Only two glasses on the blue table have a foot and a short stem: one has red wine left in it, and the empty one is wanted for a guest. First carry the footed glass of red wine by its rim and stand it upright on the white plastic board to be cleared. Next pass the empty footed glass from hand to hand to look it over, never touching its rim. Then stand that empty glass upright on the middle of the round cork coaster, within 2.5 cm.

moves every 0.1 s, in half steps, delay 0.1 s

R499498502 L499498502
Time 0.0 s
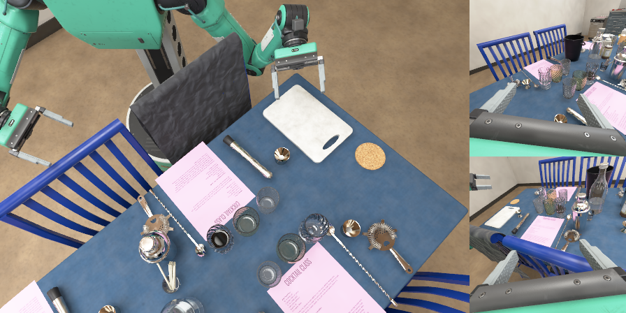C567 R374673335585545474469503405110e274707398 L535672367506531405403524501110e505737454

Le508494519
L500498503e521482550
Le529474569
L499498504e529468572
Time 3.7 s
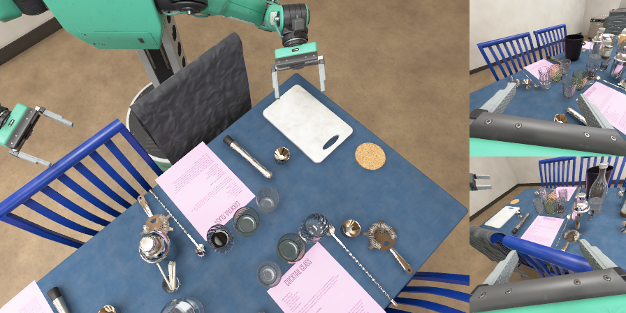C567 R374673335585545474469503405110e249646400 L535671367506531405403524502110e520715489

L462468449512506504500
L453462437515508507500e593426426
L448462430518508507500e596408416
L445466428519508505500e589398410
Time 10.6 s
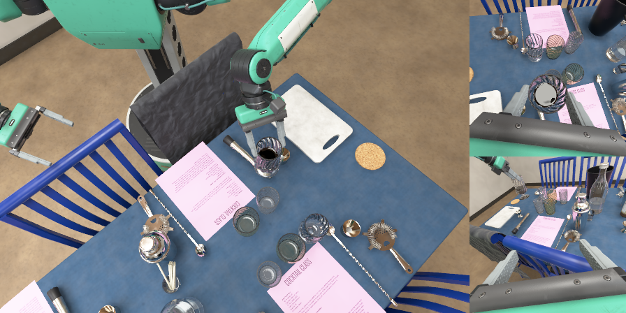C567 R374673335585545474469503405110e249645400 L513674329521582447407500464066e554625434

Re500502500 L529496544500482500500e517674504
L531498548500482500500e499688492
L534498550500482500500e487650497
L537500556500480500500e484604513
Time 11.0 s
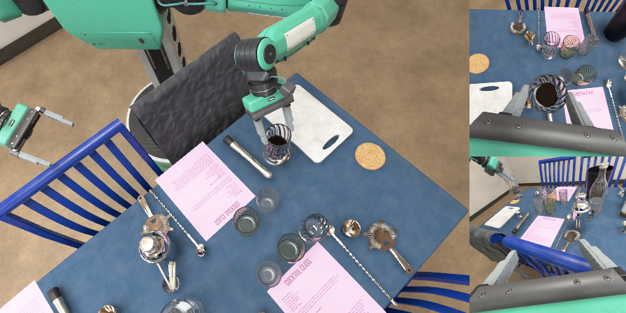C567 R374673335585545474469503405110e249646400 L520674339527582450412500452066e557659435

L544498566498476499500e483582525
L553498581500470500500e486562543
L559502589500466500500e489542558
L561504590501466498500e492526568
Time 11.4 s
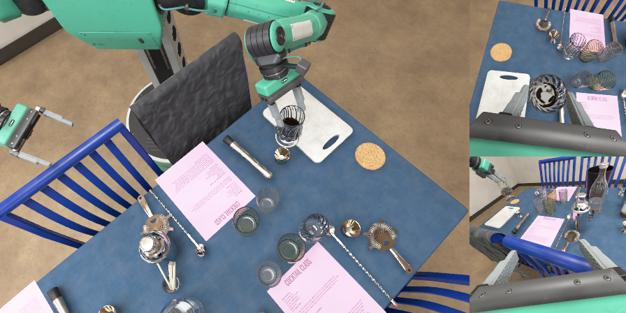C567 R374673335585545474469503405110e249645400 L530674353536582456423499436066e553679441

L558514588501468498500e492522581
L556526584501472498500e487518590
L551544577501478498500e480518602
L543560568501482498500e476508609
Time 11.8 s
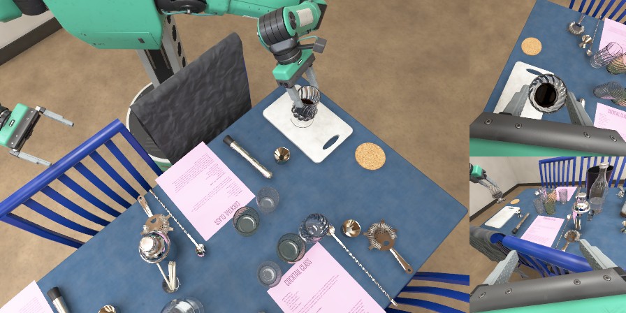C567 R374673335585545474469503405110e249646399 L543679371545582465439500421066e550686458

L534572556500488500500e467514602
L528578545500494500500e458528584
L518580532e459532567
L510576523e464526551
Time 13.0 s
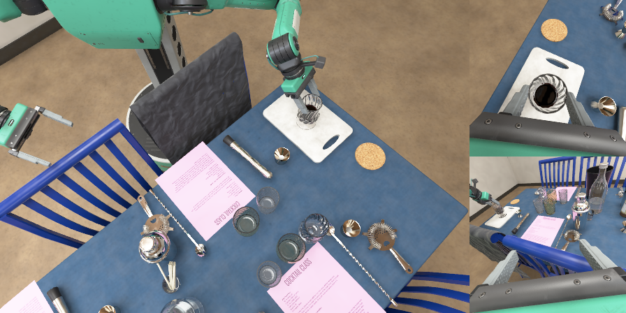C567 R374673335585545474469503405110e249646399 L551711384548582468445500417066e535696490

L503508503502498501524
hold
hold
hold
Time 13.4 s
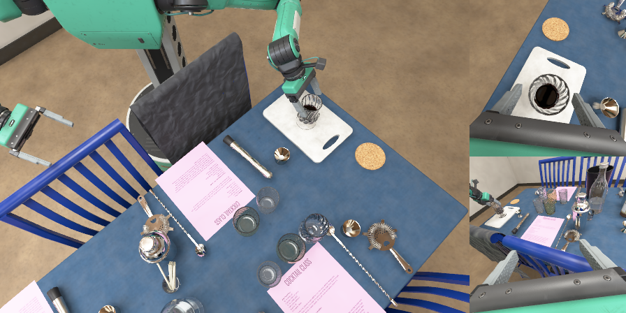C567 R374673335585545474469503405110e249646399 L552712384548582469445501416090e535696490

L495490503
L493476505
L492458504
L492436501500502500500
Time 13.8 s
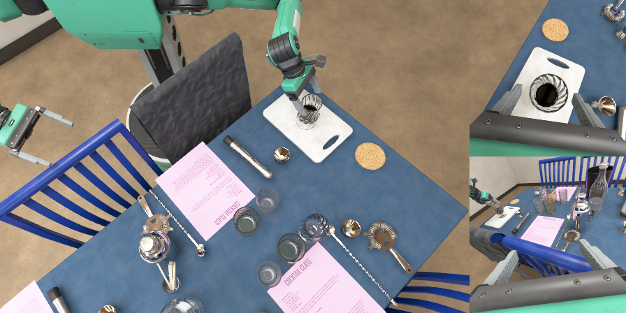C567 R374673335585545474469503405110e249646399 L551709385548582469445500416090e536695489

L494430482498508499500e530478465
L505450443497518497500e541466449
L519478410497526497500e543460440
L526498395497528497500
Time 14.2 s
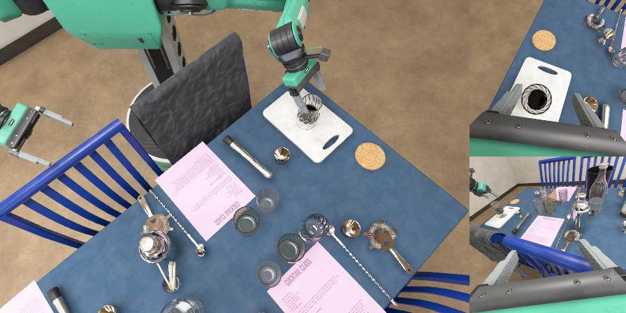C567 R374673335585545474469503405110e249646399 L551697376546581464438500422090e542691482

L527506393497528497500
L524508394495530496500
R497498503 L521508394495532496500e529454441
L517508393495532496500e529448441
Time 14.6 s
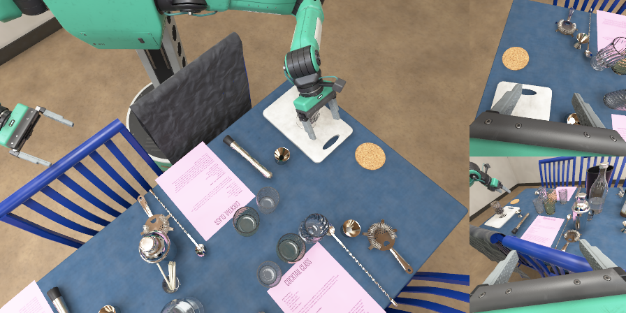C567 R374673335585545474469503405110e249646399 L557699352538580453422500437090e550683468

L511510394493534497500e525446440
L503512397493538497500e521444442
L494510405494538498500e518440443
L486510412493538499500e515434440
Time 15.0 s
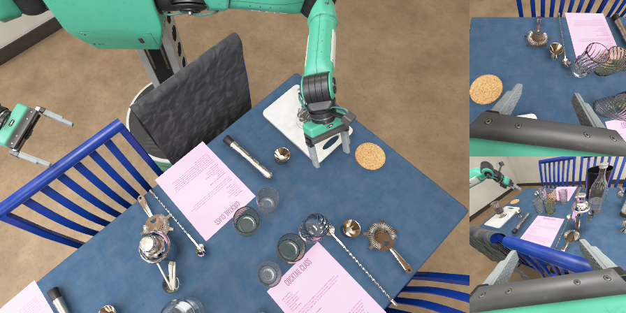C567 R374673335585545474469503405110e249645400 L559701329526577442408500460090e555671455

L481510418493538499500
L474512427493538499500
L469510434491538498500
L467510442493538499500
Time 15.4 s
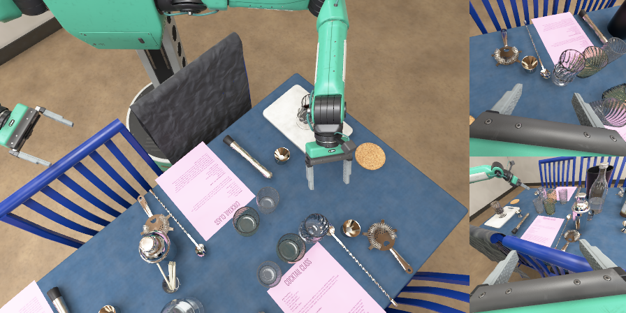C567 R374673335585545474469503405110e249646400 L554704311508574433401500487090e558656442

L469508449494534501500
L473506460494526501500
L480504474494518501500
L490500490
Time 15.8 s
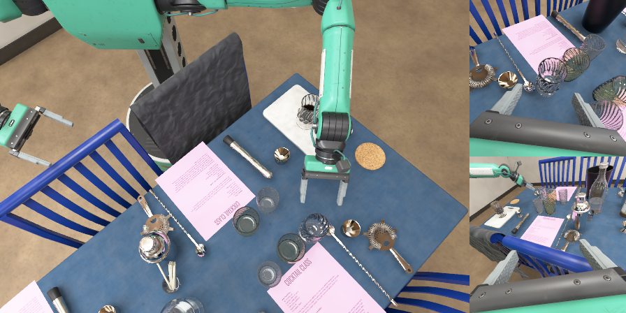C567 R374673335585545474469503405110e249646400 L548706300493571430401500510090e557643430

hold
hold
hold
hold
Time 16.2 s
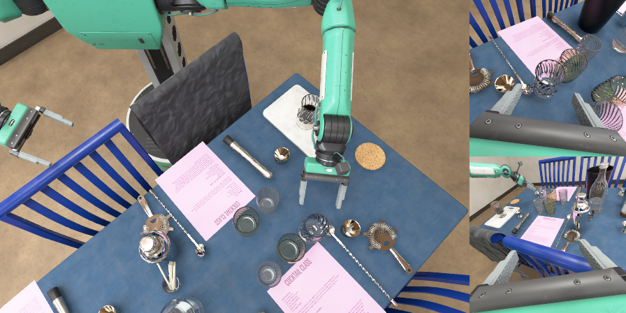C567 R374673335585545474469503405110e249646400 L547706299491571430401500512090e556642428

L495498503
hold
hold
hold
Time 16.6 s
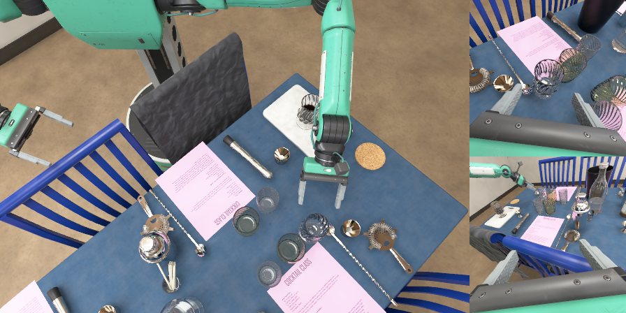C567 R374673335585545474469503405110e249646400 L547706299491571430401500512090e556642428

L496512492
L496530479
L495546465
L496552458e471468415
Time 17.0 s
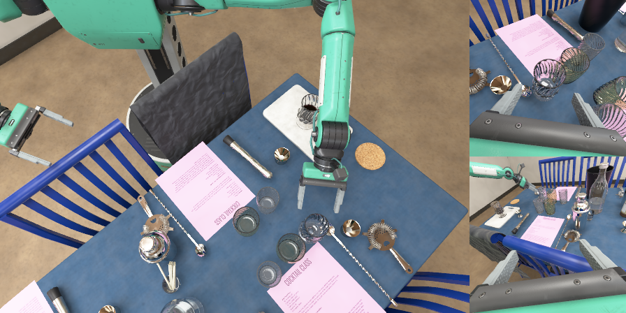C567 R374673335585545474469503405110e249646400 L546711296491571430401500512090e555639424

L496548458e470482416
L496538463e473496432
L496528473e479504450
L497516482501500498460e485506465
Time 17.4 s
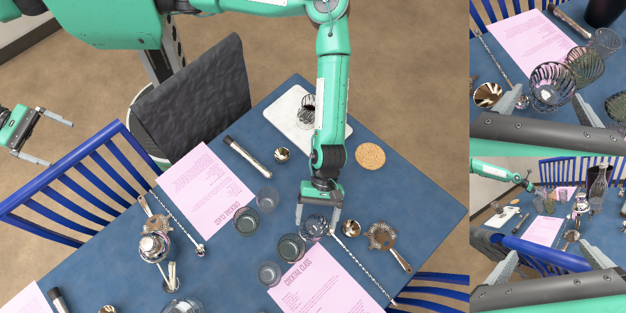C567 R374673335585545474469503405110e249646400 L545722286491571430401500512090e549635408

L498506490501500498460e490506477
L497500497500500500460e493498489
L499498502500500500460
L497498503500500500490
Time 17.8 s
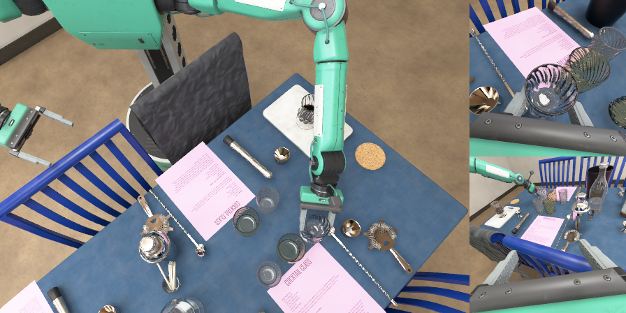C567 R374673335585545474469503405110e249645400 L545724284491571430401500512064e547636403

L497498503500500500490
L497498503500500500490
hold
hold
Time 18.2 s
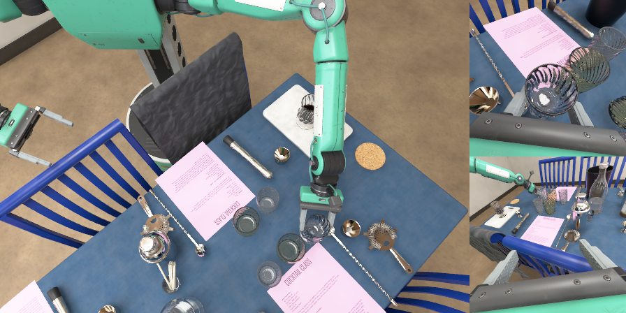C567 R374673335585545474469503405110e249646400 L545724284491571430401500512064e547636403

hold
hold
L496482502
L496462502
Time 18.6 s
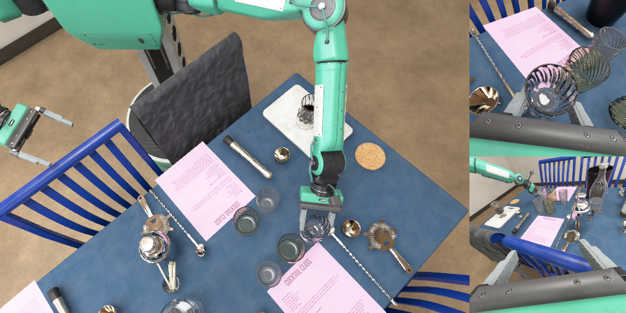C567 R374673335585545474469503405110e249646400 L545724284491571430401500512064e547636403

L497432500
L497410503
L494398501
L491396498500502500500
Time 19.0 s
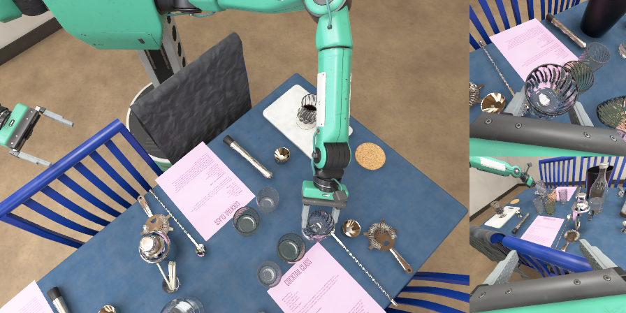C567 R374673335585545474469503405110e249646400 L545709284491571430401500512064e547629406

L477400494500506500500
L459406487498512499500
L432432479498518499500
L410458474499522502500
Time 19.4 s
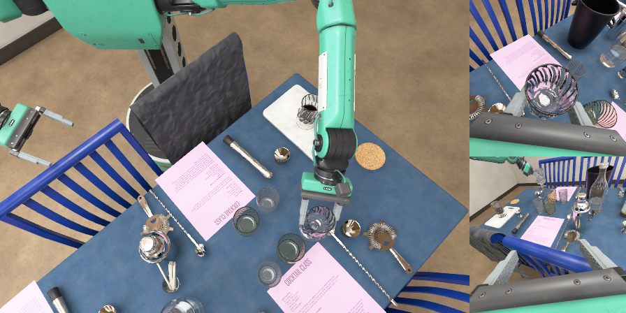C567 R374673335585545474469503405110e249646400 L538689282487571431402500519064e546620409

L398482480499524502500
L395492487500526500500
L393496501498526499500
L392496516497524500500e493502484
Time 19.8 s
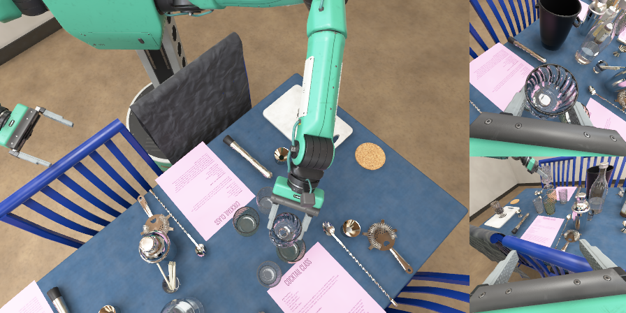C567 R374673334585545474469503405110e249646400 L516686277474571435407500537064e542618403

L398496531499522502500
L400496540500520500500
L403496547500520500500
L404500551500518500500
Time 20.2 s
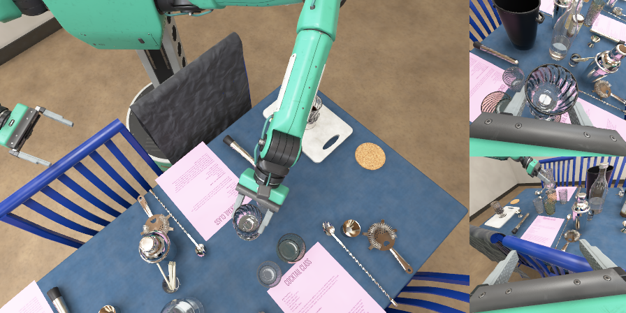C567 R374673335585545474469503405110e249645400 L494686284464571440414500551064e541616402

L408506554499518502500
L412516555499516502500
L424538549500514500500
L437562539502512501500
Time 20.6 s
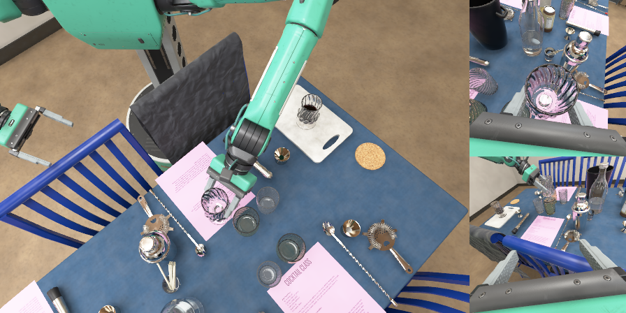C567 R374673335585545474469503405110e249646400 L474690295456571444421501562064e539611401

L460582524502508501500
L480592515500504500500
L492592509
L501584506
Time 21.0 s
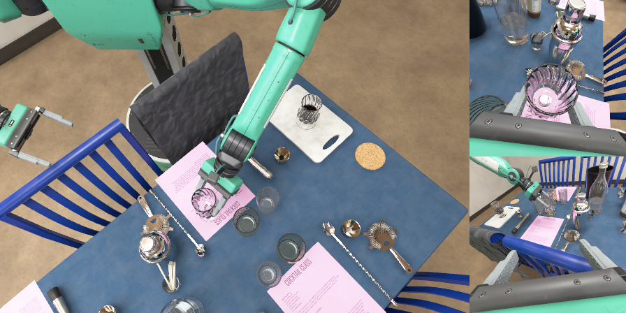C567 R374673334585545474469503405110e249645400 L466709300453571447425500566064e535614393

L502562504
L500542503
L499528502
L500520503
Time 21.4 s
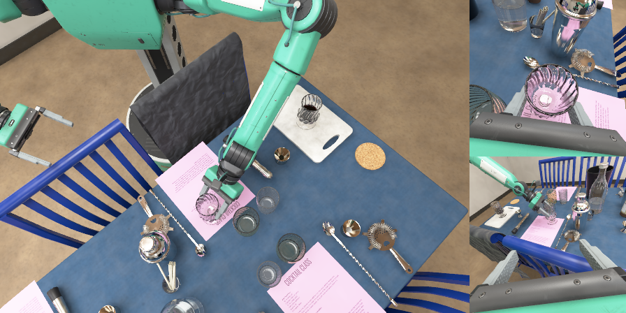C567 R374673335585545474469503405110e249645400 L466723300453571447425500566064e533621387

L500508503
hold
hold
L500504503501500498518
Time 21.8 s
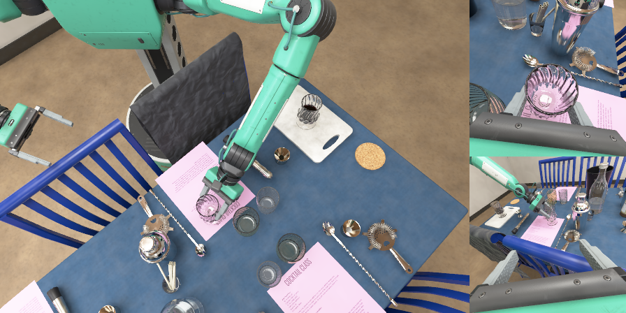C567 R374673335585545474469503405110e249645400 L466724300453571447425500566064e533623386

hold
L500500503500500500500
hold
L502496504
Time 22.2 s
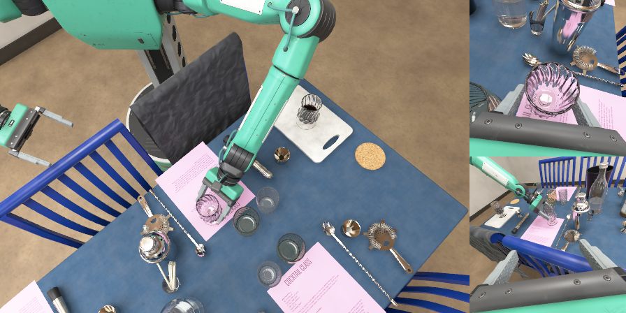C567 R374673335585545474469503405110e249646400 L467725300453571447425500566082e533623386

L505486509
L512474520
L525456533
L533442545
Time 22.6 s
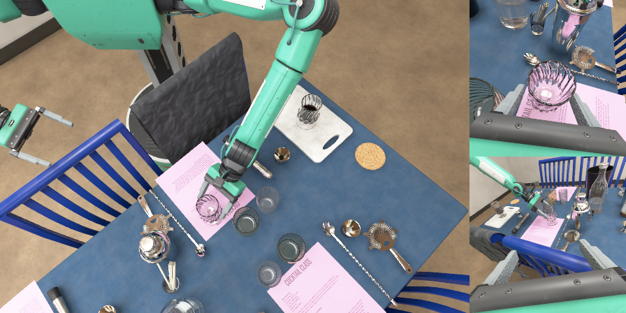C567 R374673335585545474469503405110e249645400 L469721303454571447425500566082e535621389

L534430556497500503500
L529424562496500505500
L509424569491498508500
L489424571486498511500
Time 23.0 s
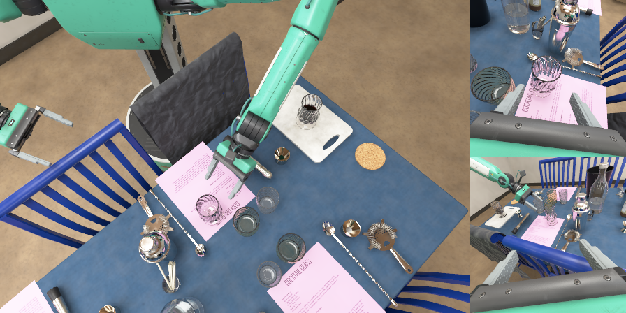C567 R374673335585545474469503405110e249646400 L477706315452568445424500565082e544616407

L477424574482498516500
L472424575481498518500
L471424577481496518500
L472428573480496515500e493458572
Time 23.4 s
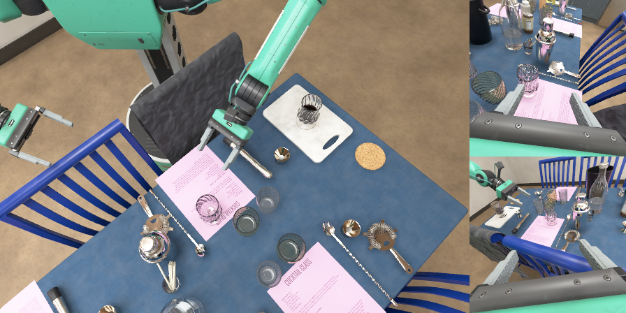C567 R374673335585545474469503405110e249646400 L472690331446554435423500564082e548610427

L478440559484498513500e494470562
L484452546488498511500e498486550
L491474527492498507500e500496528
L497490510
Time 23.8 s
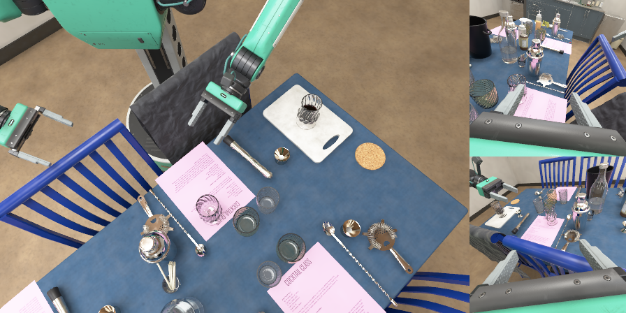C567 R374673335585545474469503405110e249646400 L468678342444541428421500562082e547602441

hold
hold
hold
hold
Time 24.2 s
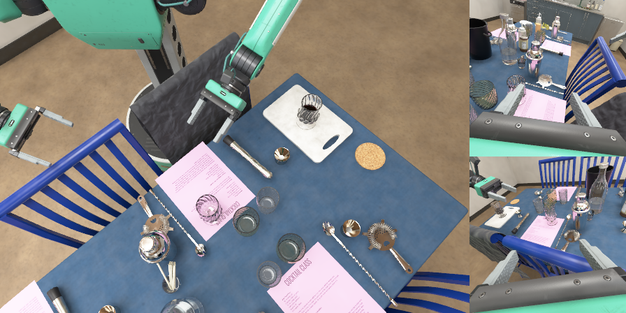C567 R374673335585545474469503405110e249646399 L468678343444541428421500562082e546602443

hold
L502500501
hold
hold
